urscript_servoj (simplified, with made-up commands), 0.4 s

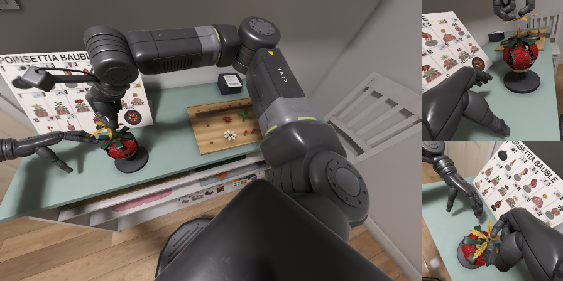R joints 111 35 -94 110 77 -68 75, 489 -38 987, -11 21 -97, 98 16 -8, 3, tips 18 32 106, 19 55 109, 6 44 68, -10 41 61, -22 40 55. L joints 67 21 -43 51 106 -86 -48, 563 86 861, -37 -39 -84, -31 91 -29, 96, tips 15 12 123, 21 -106 124, 4 -106 125, -13 -107 122, -28 -104 102. Torso joints 229. Base. Head -43 49. Camera 101 -52 1308, 40 -44 -80, -67 -74 7
right: servoj([1.9328, 0.6171, -1.6320, 1.9262, 1.3355, -1.1860, 1.3151])
right: rq_move(248)
right: set_thumb([0.018, 0.032, 0.106])
right: set_index([0.019, 0.055, 0.109])
right: set_middle([0.006, 0.044, 0.068])
right: set_ring([-0.010, 0.041, 0.061])
right: set_little([-0.022, 0.040, 0.055])
left: servoj([1.1687, 0.3657, -0.7550, 0.8920, 1.8488, -1.4983, -0.8408])
left: rq_move(0)
left: set_thumb([0.015, 0.012, 0.123])
left: set_index([0.021, -0.106, 0.124])
left: set_middle([0.004, -0.106, 0.125])
left: set_ring([-0.013, -0.107, 0.122])
left: set_little([-0.028, -0.104, 0.102])
set_torso([0.229])
set_base([0.000, 0.000, 0.0000])
set_head([-0.7419, 0.8546])

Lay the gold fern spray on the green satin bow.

right: servoj([1.9160, 0.6176, -1.6389, 1.9323, 1.3066, -1.1714, 1.3294])
right: rq_move(255)
right: set_thumb([0.018, 0.032, 0.105])
right: set_index([0.020, 0.051, 0.107])
right: set_middle([0.006, 0.044, 0.069])
right: set_ring([-0.011, 0.041, 0.061])
right: set_little([-0.021, 0.040, 0.055])
left: servoj([1.1686, 0.3655, -0.7549, 0.8910, 1.8490, -1.4985, -0.8414])
set_base([0.000, 0.000, 0.0001])
